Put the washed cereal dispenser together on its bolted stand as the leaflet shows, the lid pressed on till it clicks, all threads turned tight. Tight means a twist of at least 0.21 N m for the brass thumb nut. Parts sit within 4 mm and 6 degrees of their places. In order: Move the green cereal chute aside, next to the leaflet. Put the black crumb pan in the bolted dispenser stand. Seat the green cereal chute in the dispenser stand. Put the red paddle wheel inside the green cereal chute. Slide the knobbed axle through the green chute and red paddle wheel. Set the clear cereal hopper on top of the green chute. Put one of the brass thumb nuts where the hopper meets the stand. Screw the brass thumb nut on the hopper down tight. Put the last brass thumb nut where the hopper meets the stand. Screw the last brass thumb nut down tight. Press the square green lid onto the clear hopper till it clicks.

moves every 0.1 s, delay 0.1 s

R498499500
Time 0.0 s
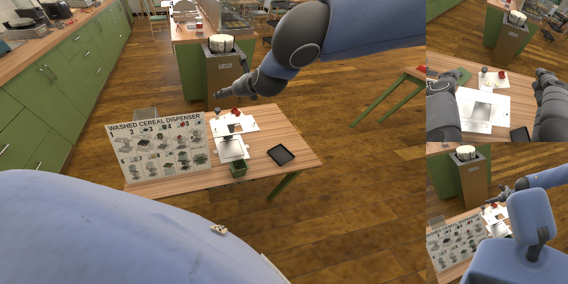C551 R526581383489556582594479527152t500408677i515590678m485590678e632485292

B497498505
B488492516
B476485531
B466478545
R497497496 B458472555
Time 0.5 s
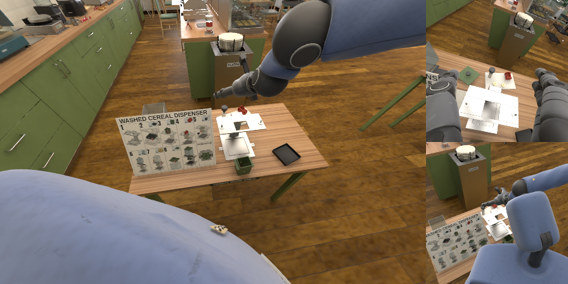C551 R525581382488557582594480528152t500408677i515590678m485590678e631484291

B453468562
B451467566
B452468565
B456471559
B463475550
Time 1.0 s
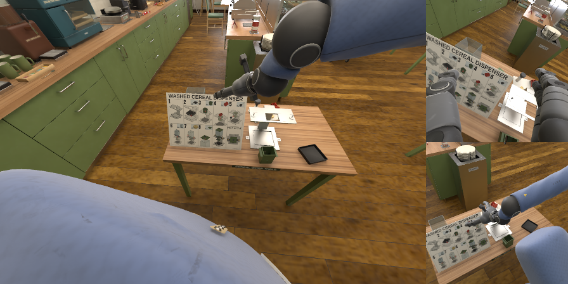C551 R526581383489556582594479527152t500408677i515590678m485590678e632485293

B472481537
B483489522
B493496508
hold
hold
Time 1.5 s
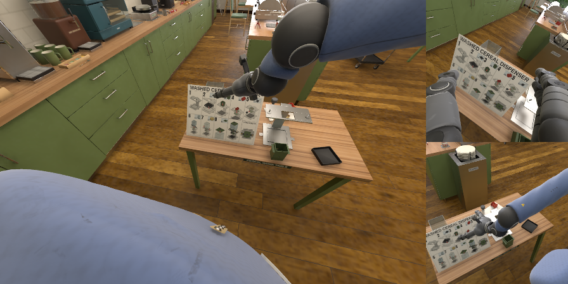C551 R526581384489557582594479527152t500408677i515590678m485590678e632485293

hold
hold
hold
hold
hold
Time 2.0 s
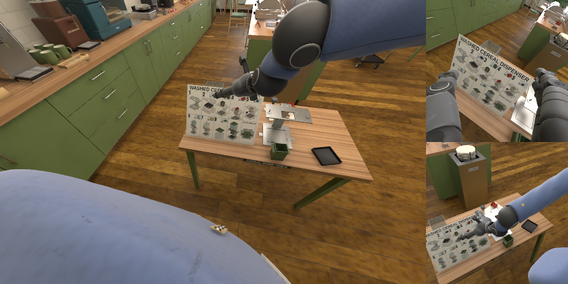C551 R526581383489556582594479527152t500408677i515590678m485590678e632485292

R507508494500501500500t500506500i500494500m500494500
R516517487500503500500t500512500i500488500m500488500
R523523483500504501500t500511500i500489500m500489500
R527528480499505501500t500510499i500490499m500490499
R529530480499506501500t500507499i500490499m500490499e516516495
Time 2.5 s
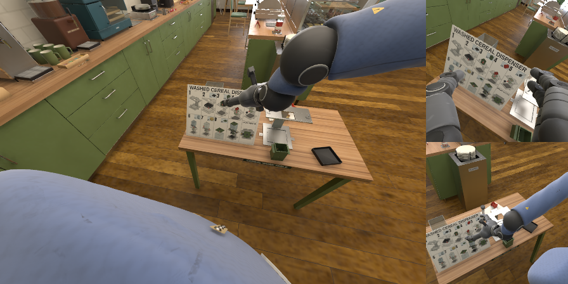C551 R536591376492557582596481522134t500421677i515577678m485577678e638490290

R528530480500506500500t500506500i500489500m500489500e516516495
R527530481500505500500t500506500i500488500m500488500e518521494
R528530481499505500500t500507500i500487500m500487500
R529530481499506500500t500508500i500488500m500488500
R529530481500506501500t500508500i500488500m500488500
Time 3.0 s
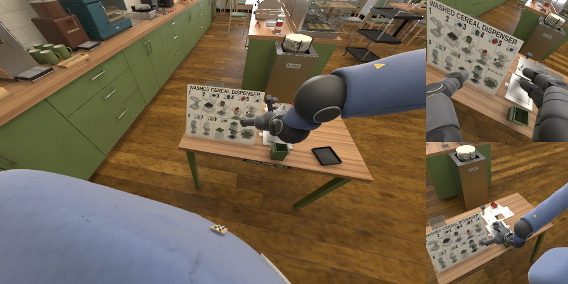C551 R553609365500557582598482512105t500432677i515559678m485559678e647501287

R529530481500505501500t500508500i500495500m500495500e526529485
R530529481499505500500t500509500i500495500m500495500e527530482
R530528480499505500500t500509500e530536478
R530529479500505501500t500499500i500499500m500499500e534540472
R530528479500505501500t500503500i500494500m500494500e538545464
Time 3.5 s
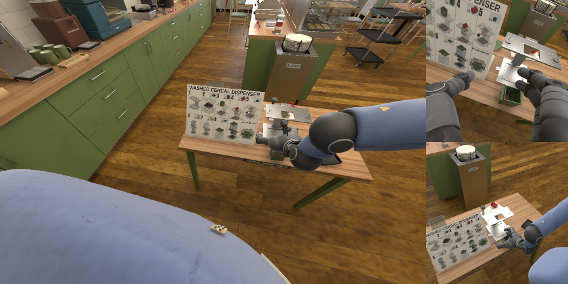C551 R570626354507558581599484502086t500443677i515551678m485551678e662518277

R529528480500505500500i500499500m500499500e541556452
R527527483500505500500t500505500e541563442
R524525486501504501500t500505500e538565434
R517519493501503500500t500506500i500496500m500496500e527555443
R510513499500502500500t500502500i500501500m500501500e517541460
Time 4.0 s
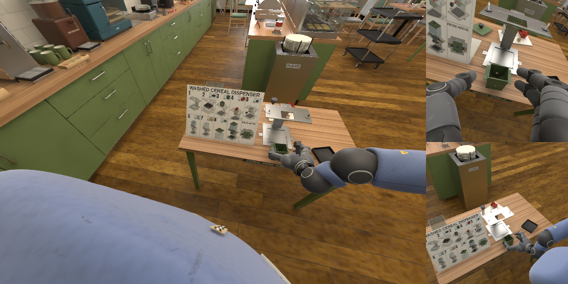C551 R585640346514557581599485494079t500448677i515550678m485550678e680546252

R502504503i500501500m500501500e510524476
R498502502e506514485
Re504506490
hold
hold
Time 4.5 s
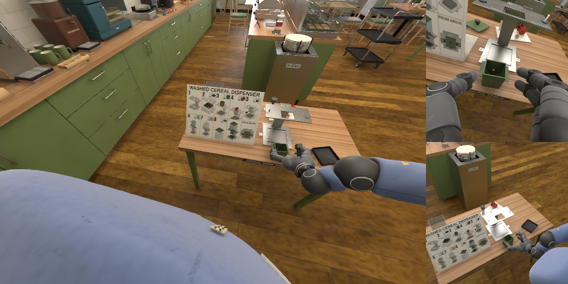C551 R587643347514558580599485493079t500448677i515550678m485550678e682552247

hold
hold
hold
R496497501
R495496500
hold
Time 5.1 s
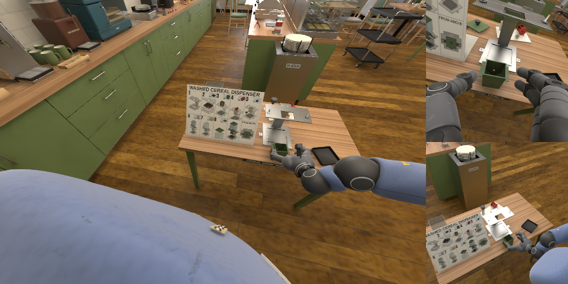C551 R586643347514558581599485493079t500448677i515550678m485550678e681552249

hold
R499505513500499500500
R500511525500498500500e504526487
R500512523e503522491
R500508517501499500500e502514494
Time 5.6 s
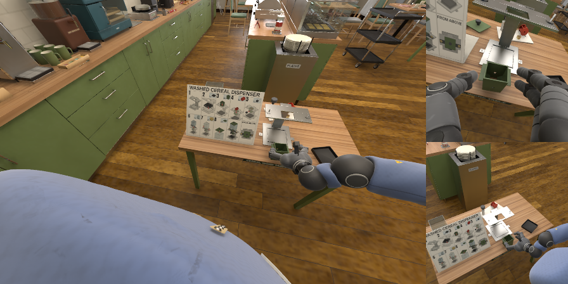C551 R586647354513558581599485495079t500448677i515550678m485550678e681559248

R499506513
R499506510
R499502508
R499502505
hold
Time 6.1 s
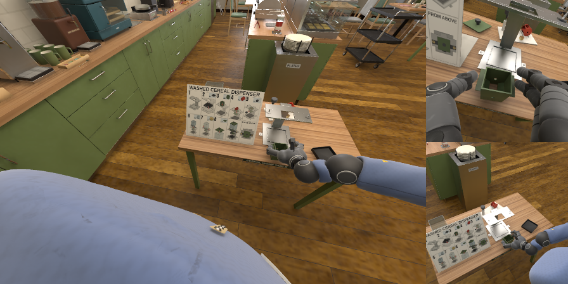C551 R587650359513557581599485495079t500448677i515550678m485550678e681561248

hold
hold
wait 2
R499499500
R500499500
hold
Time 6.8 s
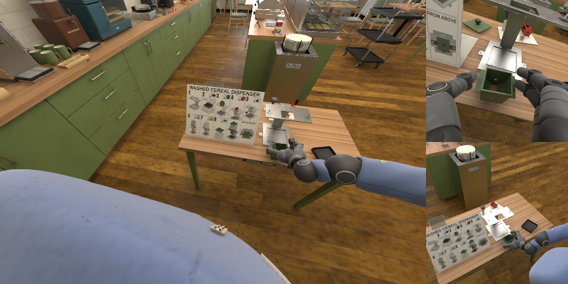C551 R587650360512557581599485495079t500448677i515550678m485550678e681562248

hold
hold
R500499500t500508500i500492500m500492500
R501499499499499500500t500512500i500488500m500488500
R500499499t500512500i500488500m500488500
Rt500500499i500501500m500499500
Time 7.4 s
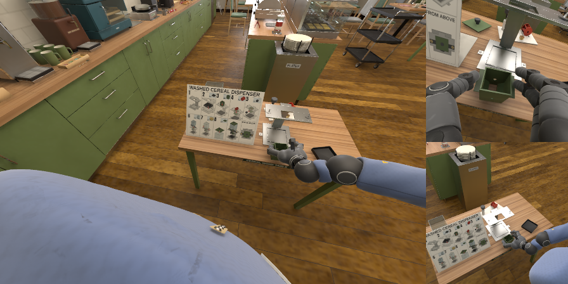C551 R588650360512557581599485496068t500454677i515544678m485545678e681561247

Rt500504499i500499499m500497499
Rt500511497i500494498m500491498
Rt500517496i500487497m500487497
hold
Rt500518496i500490499m500481497
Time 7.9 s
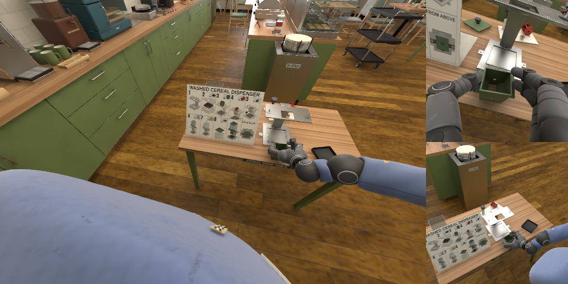C551 R588650360512558581599485496055t500461675i515533676m485544678e681561247

hold
R497496501
R489484503
R479473506t500513497i500501500m500479496
R468479510t500512497e481487547
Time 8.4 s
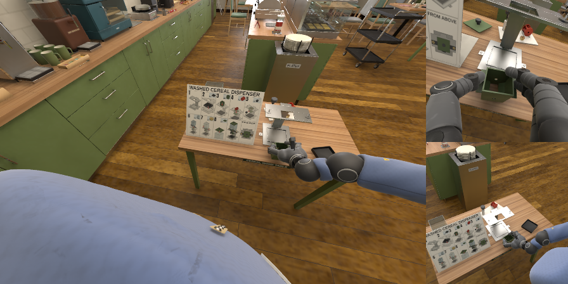C551 R585646361511558581599485497049t500464675i515525675m485547679e678556255

R460492513t500511498i500503501m500481497
R458498513500501500500t500510498
R458498513
R458499512
R458499512
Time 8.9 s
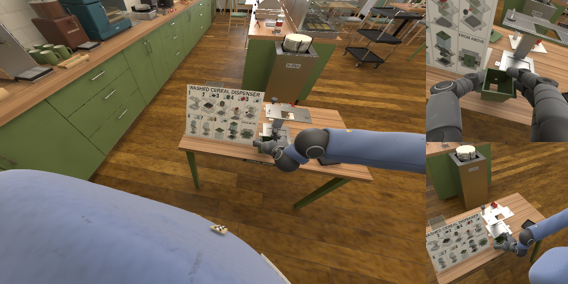C551 R564643367511557581599486497051t500464676i515528676m485546679e659555288

R459500512500501499500
R470506508e458493542
R485513504e476488523
R495510500e491491508
R498503499e499497501
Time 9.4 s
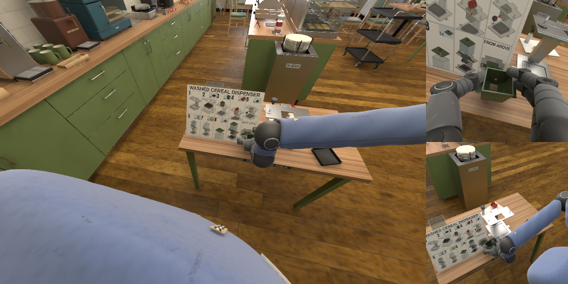C551 R551647371512557581599485496051t500464676i515528676m485546679e641551307

Re502500498
hold
hold
hold
R498499499
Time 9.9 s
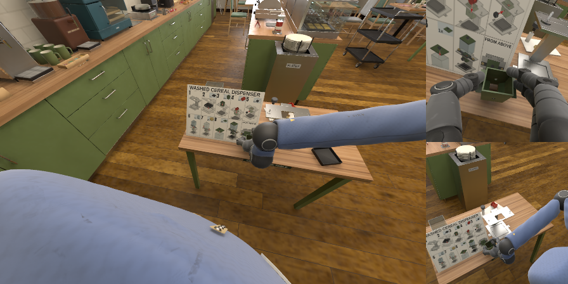C551 R551648371512557581599485496051t500464676i515528676m485546679e640550308

hold
R498499498
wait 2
R496502500e497495503
R495505500499501499500e488491512
R495505501499502499500e483489514
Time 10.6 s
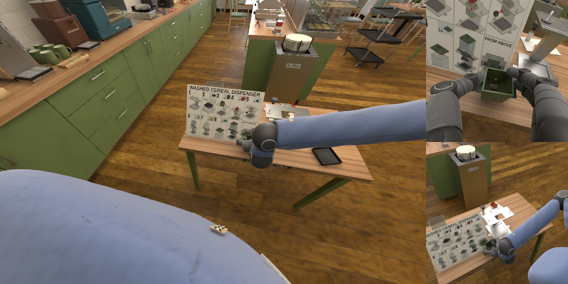C551 R550648371512557581599485496051t500464676i515528676m485546679e639549309

R495504501499502499500e483489514
hold
Rt500513497i500498499m500481497
Rt500512498i500498500
Ri500499500m500482497
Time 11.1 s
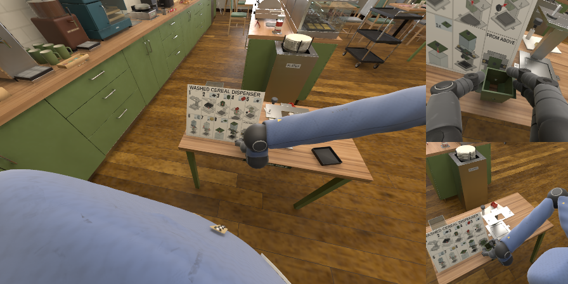C551 R549650372514558580599484494050t500464676i515528676m485545679e632545314

Rt500509498m500487498
Rt500503499m500496500
Rt500499500i500501500m500501500
Rt500498500i500503500m500502500
Rt500496500i500505500m500504500
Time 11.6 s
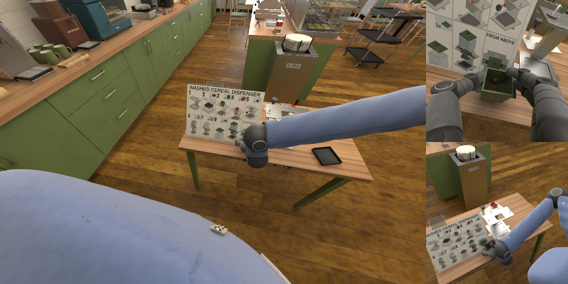C551 R549650372514558580599484494052t500463676i515528676m485546679e632545314

Rt500496500i500506500m500504500
R498499499t500486500i500518501m500510500
Rt500485500i500517502m500506500
Rt500485500m500502500
Rt500491500i500507501m500496500
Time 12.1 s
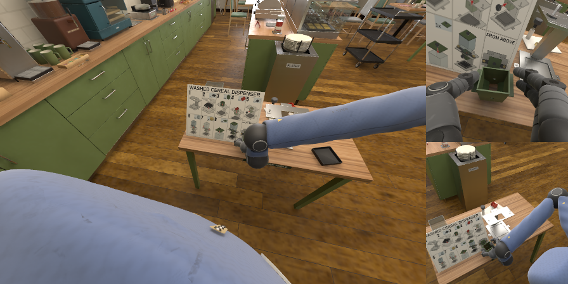C551 R549650372514558580599484494081t500447676i515546678m485554679e632545314

R497498497t500500501m500496499e498495502
R495490485t500504500e478472513
R492481474t500505500e456447522
R493481476e453443519
R496487484e461455512
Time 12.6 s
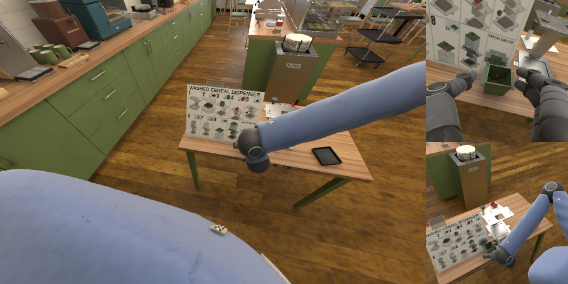C551 R548645363514558580599484495079t500448677i515549678m485550678e616527322

R498494492e480476505
hold
hold
hold
R511494497499505501500t500496500i500505500m500504500e492477497
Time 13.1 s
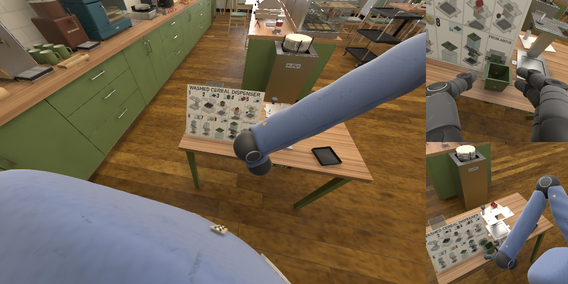C551 R547643362514558580599484494078t500449677i515549678m485550678e609520323

R525490495497511502500t500488500i500513500m500513500e483452493
R536490495496515503500t500481500i500521500m500521500e479442488
R545493495496518503500t500481500i500521500m500521500e488452485
R548496495496520503500t500486500e506473485
R549501494496521502500t500492500
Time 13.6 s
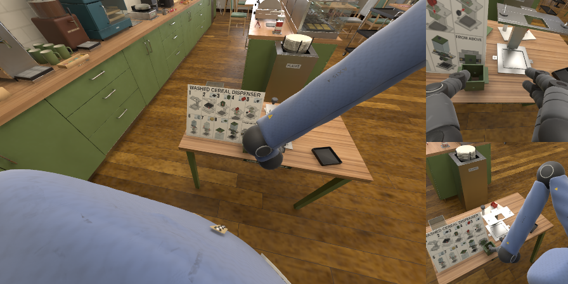C551 R570640359533564570593489466123t500427677i515573679m485573678e602496318

R549506494497522501500e513497494
R547510493497522501500t500499500e493492499
R545511493498522500500e489495502
R544512493499522499500e501507503
R547514494499522498500e511516503
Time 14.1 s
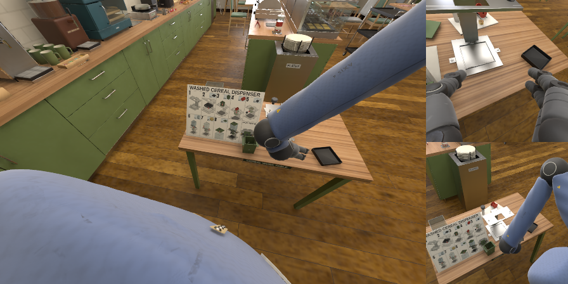C551 R597646355556567549573489432128t500424677i515574678m485574678e602494317

R549514496499521498500e514518502
R548514498500521497500
R547512499501520497500
R546511501502519496500
R547511502503519496500
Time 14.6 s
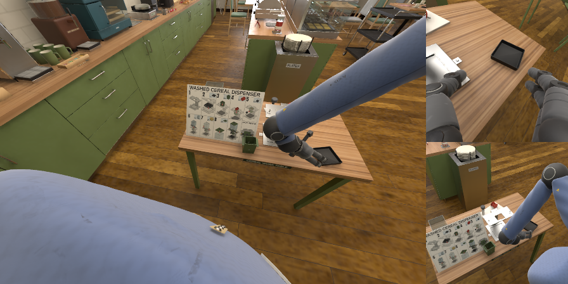C551 R625654354574563524541487410128t500424677i515574678m485574678e609504318

R545511503503517496500
R540509503503514496500
R529508502502511497500
R519505502502507498500
R510503501501504498500
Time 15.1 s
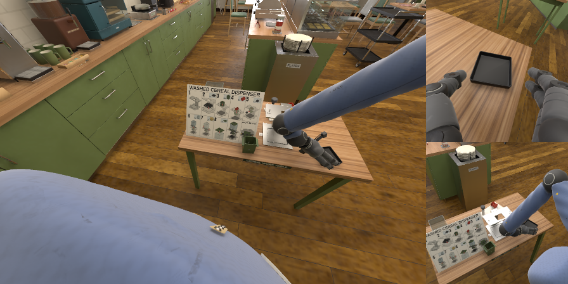C551 R644659355581559508517490402128t500424677i515574678m485574678e615512318

R503501500
R500499500
hold
hold
hold
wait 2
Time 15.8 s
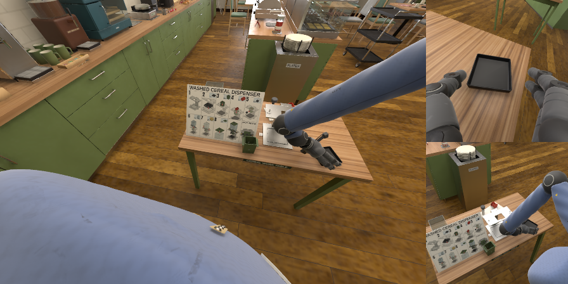C551 R646660355582557507515490402128t500424677i515574678m485574678e615515319

R499499501
hold
hold
hold
R508505506500499500500e511511497
R517512511e520520494
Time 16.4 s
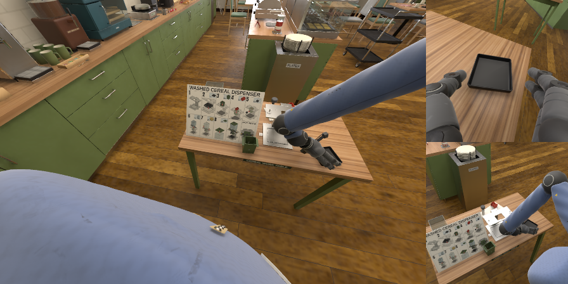C551 R648661356582557507516490402128t500424677i515574678m485574678e617516318

R518513508500499500500e518521495
R514509505e513514496
R510506502e511511496
R507505500e509511497
R506503500e508508497
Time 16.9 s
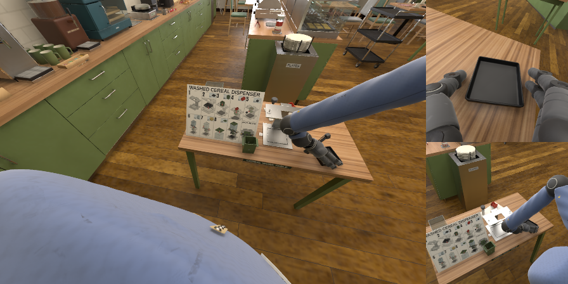C551 R655667359582557508516490402128t500424677i515574678m485574678e624523316

R504501500e505505498
R501500500e503505499
hold
hold
R498499499t500505500i500497500m500496500
Rt500512500i500489500m500488500
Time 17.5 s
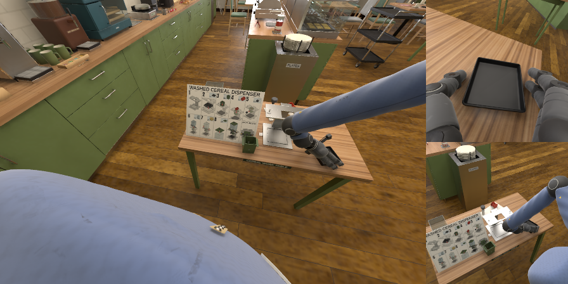C551 R657667359582557508516490402128t500424677i515574678m485574678e625524315

Rt500512500m500488500
Ri500489500m500488500
Rt500504500i500491500m500495500
Rt500492500i500496500m500500501
Rt500494500i500501500m500499500
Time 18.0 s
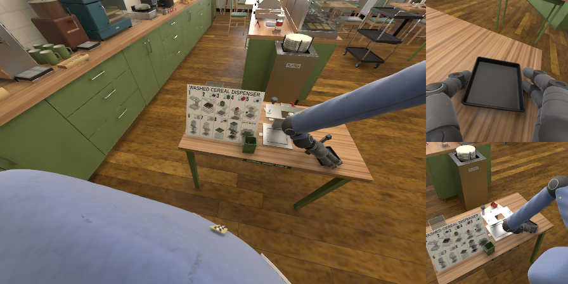C551 R657668359581557508516490402104t500435677i515560678m485563678e625524315

Rt500503500i500498500m500494500
Rt500515501i500490500m500487500
Rt500520500i500485499m500484500
R498497499500499500500m500484500
R493488499500494501500t500518499i500491499m500480499
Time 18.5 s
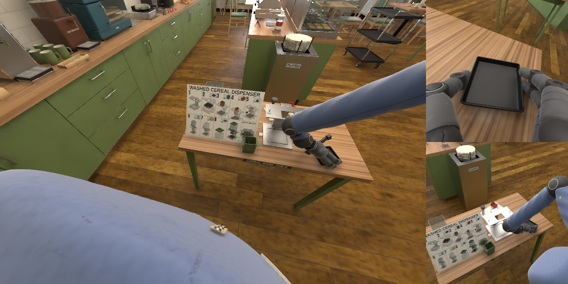C551 R657668359581557508517490402097t500436677i515549678m485562678e625524315

R487479498499488502500t500515500m500481500
R475479497499483502500t500511500i500499500m500483500
R466484497499481503500t500507500i500504501m500485500
R462489498499480503500t500505500i500506501m500487500
R461492498500480502500t500504500i500507500m500489500
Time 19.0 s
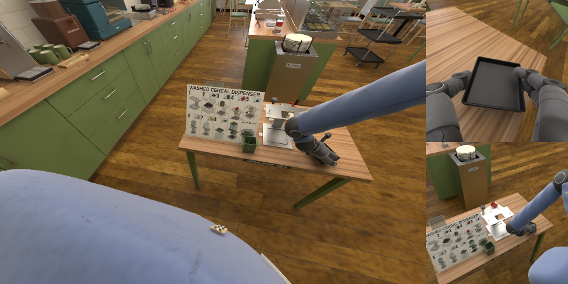C551 R646660359575561526540490409095t500437677i515545678m485563678e627512310

R461494498501480501500t500503500i500505500m500490500e508493492
R462493498502480501500i500504500m500491500e523503484
R463493498502480501500t500503500i500503500e531509479
R464492498502480500500m500492500e539517474
R464491498503479499500i500501500e548525466
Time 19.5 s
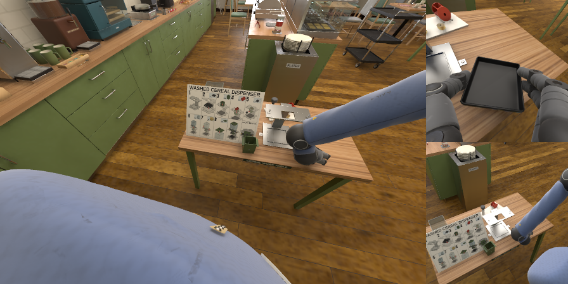C551 R625656358558562553572492431100t500434676i515552678m485562678e634510304

R465492497504480499500t500506501i500499500m500491501e553530459
R469493498504483498500t500507501m500490501e541522465
R473494498503486498500i500498500
R474495499503487499500t500508501i500498500m500489500e526500469
R477496499503489499500i500498500m500488500e526500468
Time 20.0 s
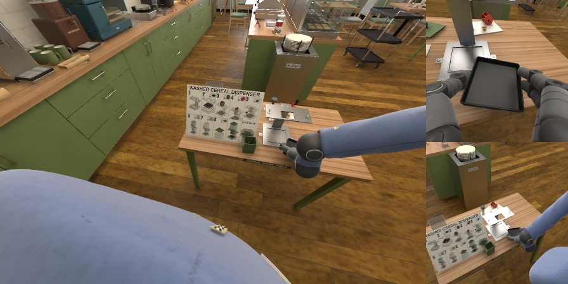C551 R606652358537557574591493460100t500434676i515552678m485561678e654520287

R482497498502491499500m500489500e518497476
R483498499501492499500m500490500e506488487
R482498501502492499500e499485495
R482497502502492499500t500507500i500501500e499488496
R485497503502493499500t500506500e507502491
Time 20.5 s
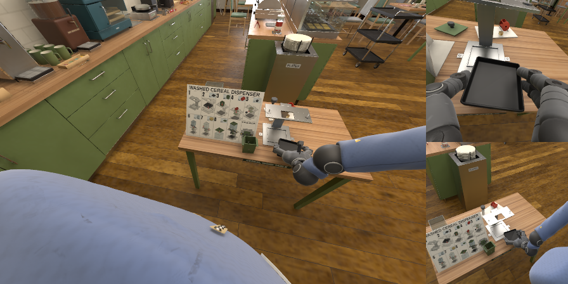C551 R597652358527553581596491474099t500434677i515550678m485561678e660519280

R487499506502493499500m500491500e515519486
R490500506502494499500e516524487
R495499505501496499500e508514492
R497499505501497500500e502504498
Re500500500
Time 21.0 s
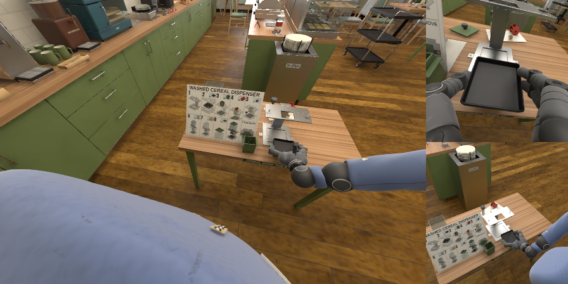C551 R593652360521551584598489482099t500434676i515551678m485562678e666528274

R498499502
hold
hold
hold
R499499500
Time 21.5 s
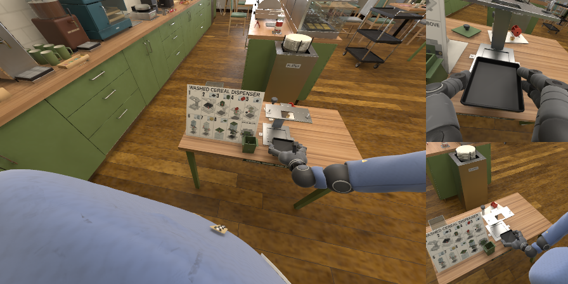C551 R593652360519550584598490483099t500434676i515551678m485562678e666528275

R500500507
R504504524500500499500
R507507539499499498500
R508508544
R507508543
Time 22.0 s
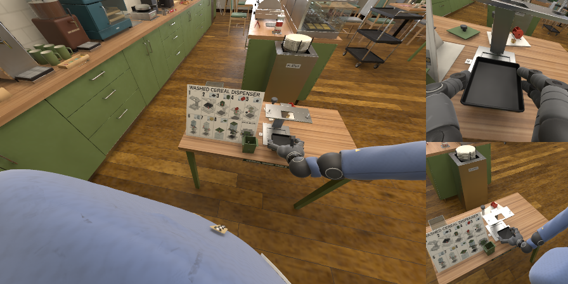C551 R596656375520550584598488484099t500434676i515551678m485562678e665531277

R507508542499500499500
R507507540
R505508533
R503507524
R502504514
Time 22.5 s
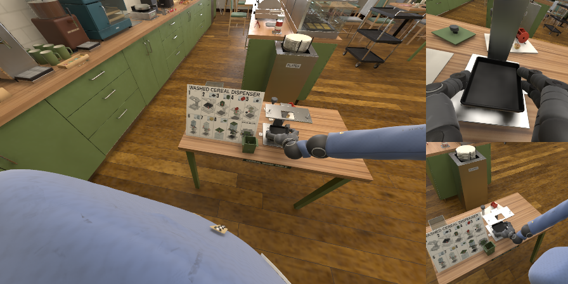C551 R600661395520551584598487484099t500434676i515551678m485562678e661537284

R500504506
R499506501
R499506499
R498504499
R496501498
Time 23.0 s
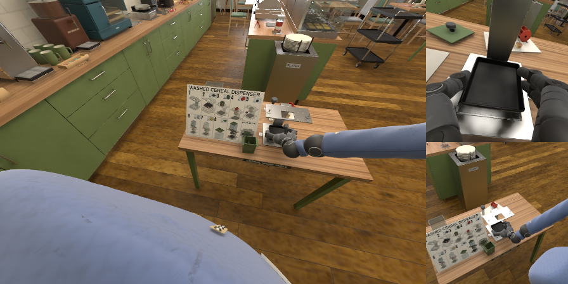C551 R600664397520551584598487484099t500434676i515551678m485562678e660539286

R495500496
R495500496
R496499497
R498500499500499501500
R499501500
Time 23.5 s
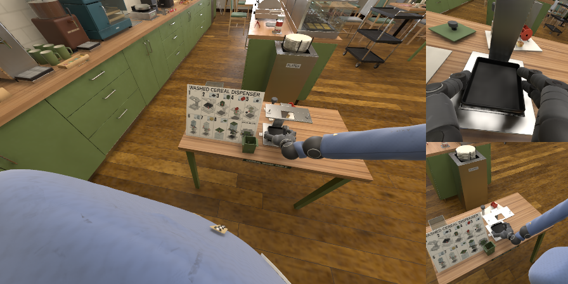C551 R598665395519551584598488485099t500435676i515551678m485562678e660539286

R500501501500500502500
R501502501500500502500
R501502501501500502500
hold
R500502501
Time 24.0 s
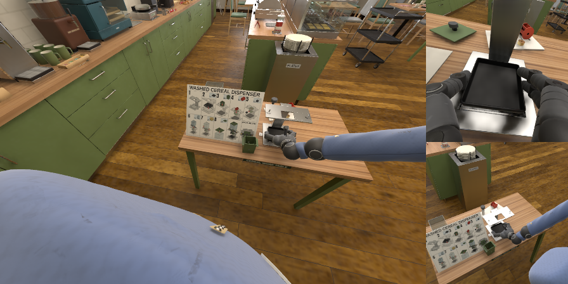C551 R599666396517551584598491485099t500435676i515551678m485562677e661539286

Rt500505501i500501500
hold
Rt500503500m500495500
Rt500501500i500499500m500499500
Rt500499500i500501500m500501500
Rt500498500i500503500m500503500
Rt500496500i500504500m500503501
Rt500495500i500509500m500505501
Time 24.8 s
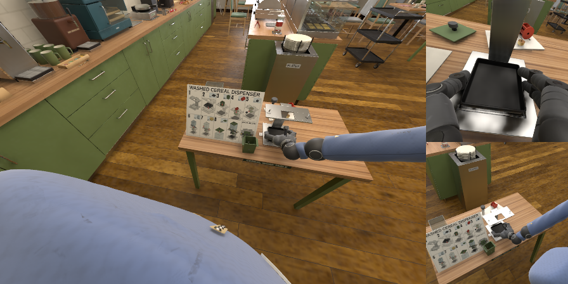C551 R599666396517551584599491485106t500432676i515554678m485566677e661540285

Rt500488500i500520500m500513501
Rt500487500i500519500
Rt500488499m500505500
Rt500492499m500498500
Rt500497500
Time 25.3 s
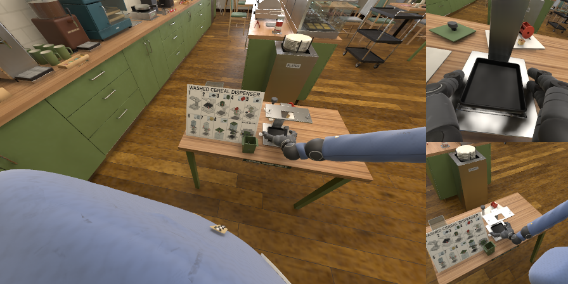C551 R599666396517551584599492485135t500418676i515574678m485576678e661540285

Rt500499500
R497495494t500503500
R494487479t500505500i500499500
R493481470t500508502i500497501m500497501
R494484475t500510502i500494501m500494501
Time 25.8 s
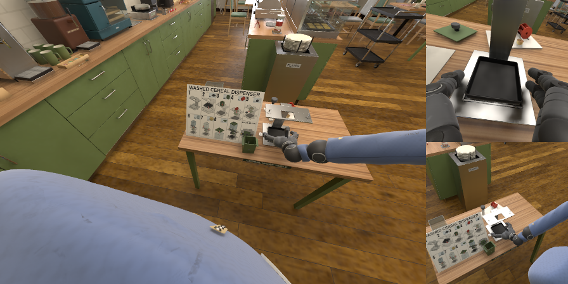C551 R597662388517551584599491485130t500422677i515574678m485574678e663536281

R496490485t500501500i500501500m500500499
R497495494t500501500i500499500m500499500
Rt500497499i500504499m500503499
Rm500502500
R499499500
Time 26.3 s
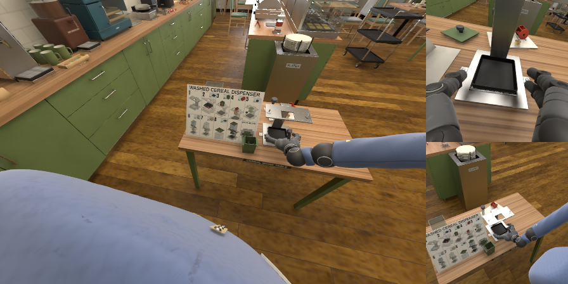C551 R597659384517551584599491485126t500424677i515573678m485573678e664535279

hold
Rt500504500i500497500m500498500
R492491497499499499500t500512500i500489500m500489500
R483482493t500512500i500488500m500488500
R476472489498498499500t500509500i500488500m500488500
R472466487497498498500t500505500i500488500m500488500
